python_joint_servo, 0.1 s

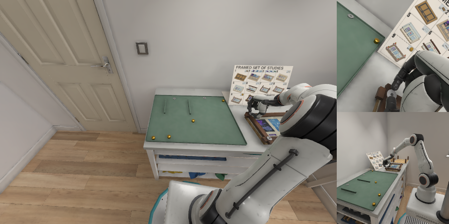R joints 38 24 90 22 53 -79, 636 -318 51, -1 1 -100, 99 10 -1, 7, tips 24 45 155, 26 84 157, 9 63 91, -15 59 81, -31 59 74. Torso joints 340. Base. Camera 22 167 609, 70 10 -71, 15 -99 0
arm.servo_j([0.670, 0.411, 1.564, 0.392, 0.918, -1.384])
arm.gripper.move(0.007)
arm.move_thumb(0.024, 0.045, 0.155)
arm.move_index(0.026, 0.084, 0.157)
arm.move_middle(0.009, 0.063, 0.091)
arm.move_ring(-0.015, 0.059, 0.081)
arm.move_little(-0.031, 0.059, 0.074)
torso.move(0.340)
base.move(0.000, 0.000, 0.000)

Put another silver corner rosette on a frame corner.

arm.servo_j([0.671, 0.412, 1.574, 0.402, 0.908, -1.390])
arm.gripper.move(0.000)
arm.move_thumb(0.025, 0.050, 0.153)
arm.move_index(0.026, 0.079, 0.155)
arm.move_middle(0.009, 0.063, 0.092)
arm.move_ring(-0.014, 0.059, 0.081)
arm.move_little(-0.030, 0.058, 0.075)
